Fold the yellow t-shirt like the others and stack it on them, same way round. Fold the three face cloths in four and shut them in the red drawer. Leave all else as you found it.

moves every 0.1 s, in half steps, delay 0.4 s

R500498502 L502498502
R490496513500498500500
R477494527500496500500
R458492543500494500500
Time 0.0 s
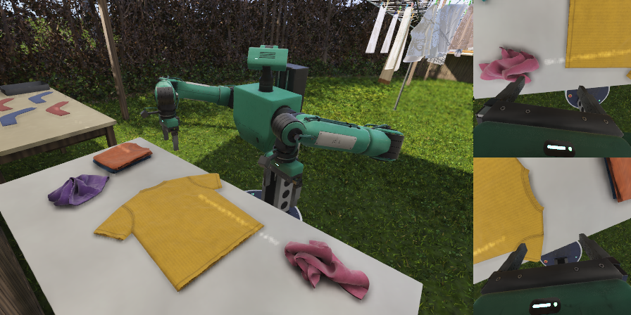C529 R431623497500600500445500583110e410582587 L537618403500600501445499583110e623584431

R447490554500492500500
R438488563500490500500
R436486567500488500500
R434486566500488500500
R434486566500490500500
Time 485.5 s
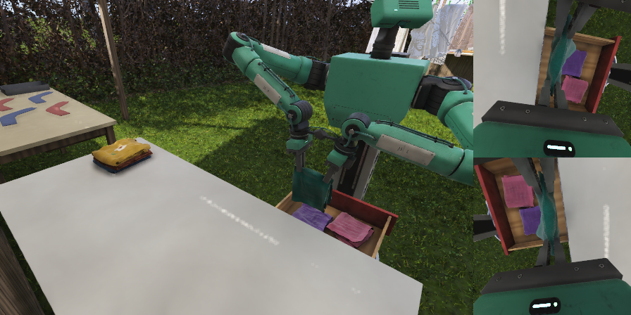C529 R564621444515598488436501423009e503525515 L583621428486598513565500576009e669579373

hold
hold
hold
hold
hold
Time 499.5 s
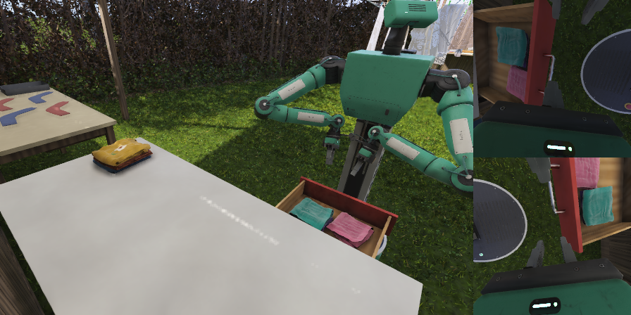C529 R623659520488589456442458430034e540599560 L645661499457587475557548567000e711619430

L480532469481496508500e488500503
L479532471485496506500e488498501
L479532471487496505500
L479530473489498505500
L483526478491498505500
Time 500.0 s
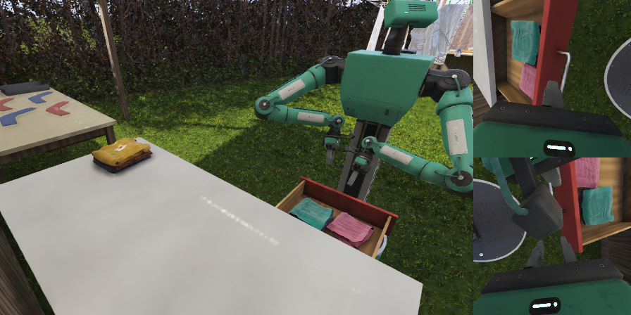C529 R623659520488589456442458430034e540599560 L639670489452575455548566558000e709621432

L486522484494498503500
L489516489496498502500
L495506493
hold
hold
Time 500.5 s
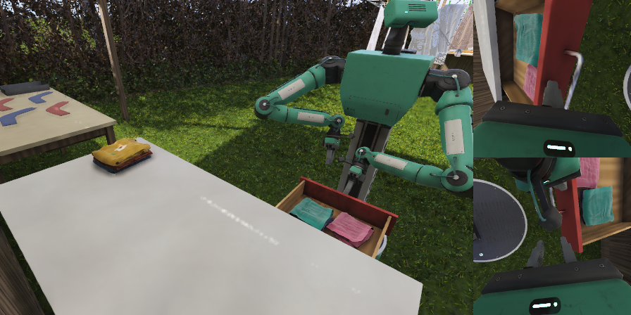C529 R623659520488589456442458430034e540599560 L633678482450567446543574552000e706621433

L498500496498500502500
L497500492
L492500487
L488500482
L483500476
L479500471e494484485
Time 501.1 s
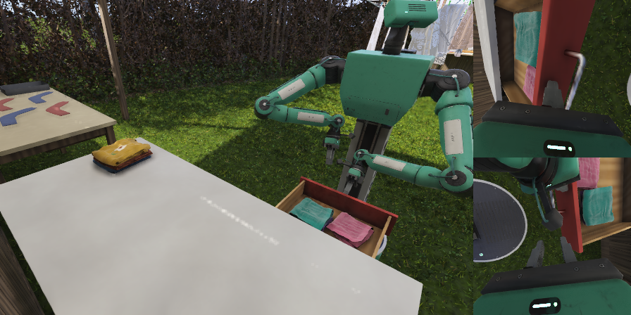C529 R623659520488589456442458430034e540599560 L632680481450566444542575551000e706622433

L474500465e492480483
L469500458e494480483
L465500455e494480483
L465500453
L465500453
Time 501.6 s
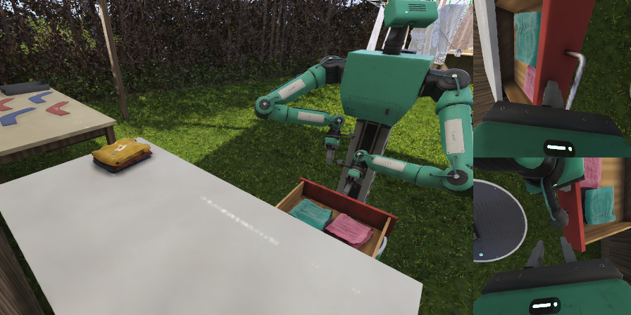C529 R623659520488589456442458431034e540599560 L630680478450566444542575551000e705620432

L465498453
L465498453
L464498451e490478485
L465498453
L465498453
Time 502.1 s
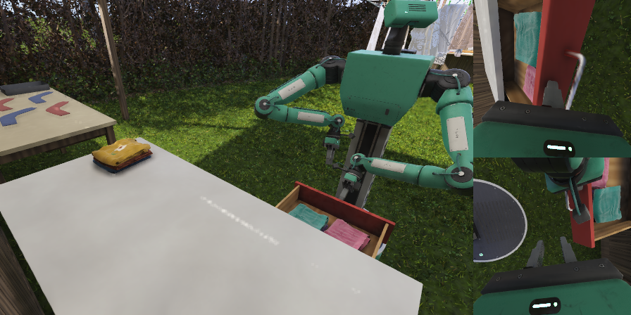C529 R623659520488589456442458431034e540599560 L622680469450566444542575551000e704616429

L465498453
L465498453
L465498453
L466498452e487480490
L465496453
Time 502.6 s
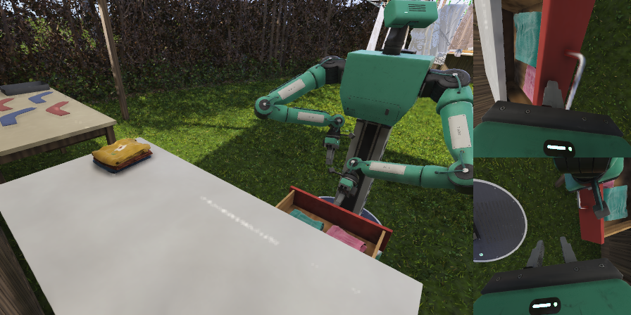C529 R623659520488589456442458431034e540599560 L614680459450566445543575551000e702612426

L465496453
L465496453
L465496453
L465496453
L465496453e485484494
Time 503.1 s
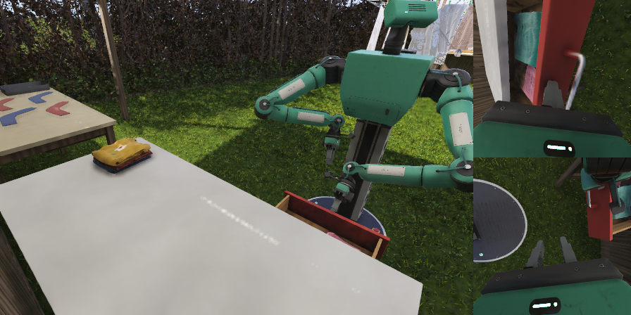C529 R623659520488589456442458431034e540599560 L605680449450566445543575551000e699608424

L466496452e483482494
L466496452498500502500
L467496454
L467496454
L466494452
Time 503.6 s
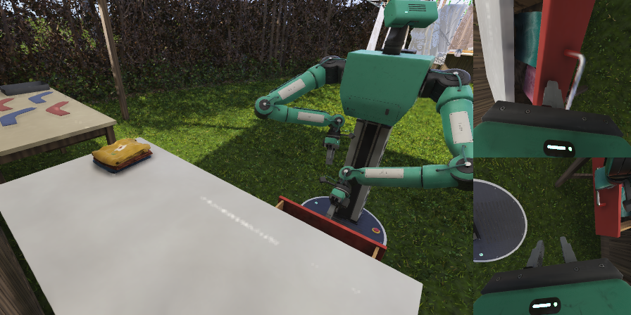C529 R623659520488589456442458430034e540599560 L597680439450567445543575551000e696606423

L465494453
L469494456
L473494460e482488500
L478494465
L481494472
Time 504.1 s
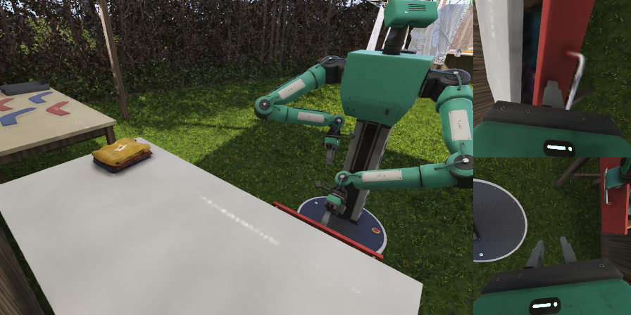C529 R623659520488589456442458431034e540599560 L589680429450567445543575551000e692603423

L489494478
hold
hold
hold
L494494487
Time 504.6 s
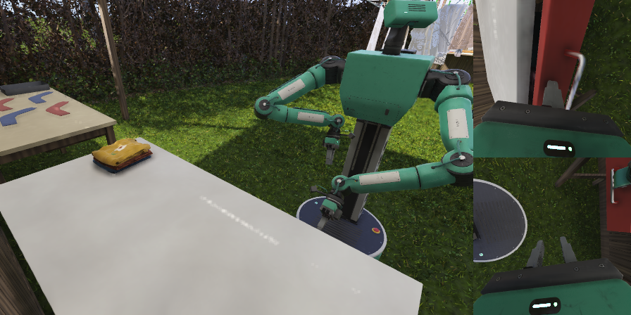C529 R623659520488589456442458431034e540599560 L583680422450567445543574551000e689601423

L492494483
L490494481
L490494481
L490494481
L490494483
L490494483
